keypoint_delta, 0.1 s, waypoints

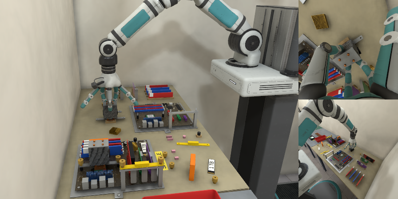R -167 457 1058, -1 100 0, -16 0 99, 40, tips 0 -34 148, 113 -37 129, 15 21 147, -14 20 148, -112 -36 129. Base. Camera 1332, 0 38 93, 100 -1 0

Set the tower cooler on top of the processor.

R500500500497500519503500481t500519492i494502505m492488493r509486492l503501503
